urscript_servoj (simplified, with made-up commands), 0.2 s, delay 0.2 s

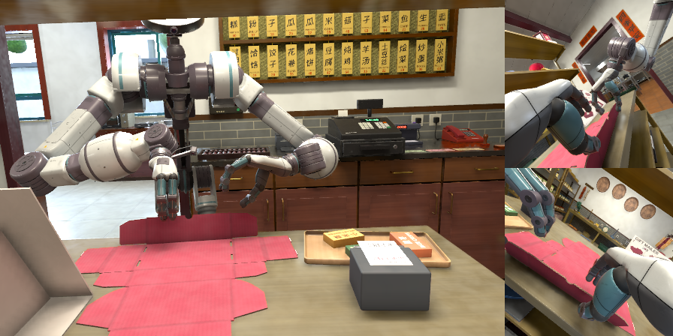R joints 61 37 -64 128 3 -90 70, 626 -46 79, 28 -1 -96, 96 -2 28, 52, tips 21 21 153, 29 94 155, 6 94 155. L joints 38 48 -24 106 122 -49 -71, 624 137 119, 18 -68 -71, -19 68 -71, 60, tips 22 -17 153, 30 -98 155, 6 -98 154. Torso joints 497. Base. Camera 1620 1 386, -96 18 -19, 19 98 -4
right: servoj([1.0702, 0.6499, -1.1191, 2.2344, 0.0554, -1.5739, 1.2279])
right: rq_move(143)
right: set_thumb([0.021, 0.021, 0.153])
right: set_index([0.029, 0.094, 0.155])
right: set_middle([0.006, 0.094, 0.155])
left: servoj([0.6631, 0.8369, -0.4235, 1.8482, 2.1364, -0.8631, -1.2342])
left: rq_move(126)
left: set_thumb([0.022, -0.017, 0.153])
left: set_index([0.030, -0.098, 0.155])
left: set_middle([0.006, -0.098, 0.154])
set_torso([0.497])
set_base([0.000, 0.000, 0.0000])

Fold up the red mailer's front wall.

right: servoj([1.0346, 0.6493, -1.1373, 2.1741, 0.0109, -1.5000, 1.2430])
right: rq_move(172)
right: set_thumb([0.022, 0.028, 0.153])
right: set_index([0.029, 0.084, 0.155])
right: set_middle([0.006, 0.086, 0.155])
left: servoj([0.6622, 0.8371, -0.4236, 1.8488, 2.1360, -0.8624, -1.2345])
left: rq_move(125)
left: set_thumb([0.021, -0.017, 0.153])
set_base([0.000, 0.000, 0.0006])
